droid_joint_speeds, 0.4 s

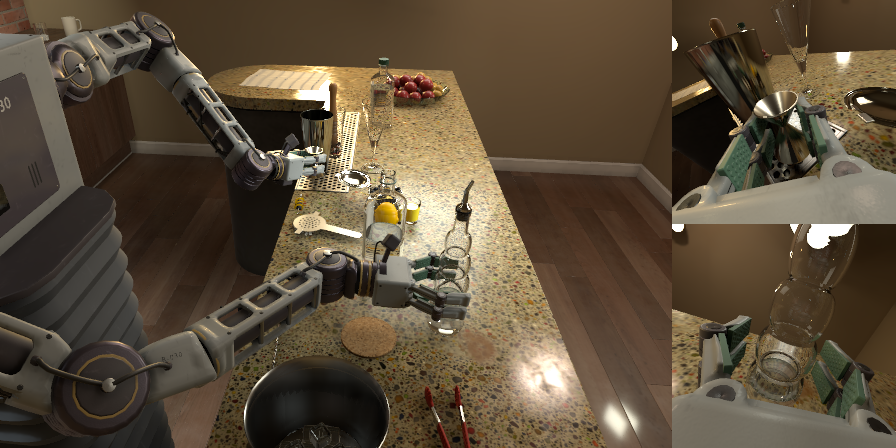R joints 47 -3 -67 60 -47 -52 -88, 779 125 93, 100 5 -8, 5 -100 0, 88. L joints 20 92 -61 120 -7 -85 -55, 456 643 80, 50 83 -26, 86 -52 0, 38. Torso joints 479. Camera 624 -573 644, -7 85 -53, 100 9 1

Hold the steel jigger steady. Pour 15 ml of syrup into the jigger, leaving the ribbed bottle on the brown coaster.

[-0.01, -0.01, -0.01, -0.04, -0.03, 0.01, 0.05, 0.21, 0.00, 0.00, 0.00, 0.00, 0.00, 0.00, 0.00, 0.73, 0.000]
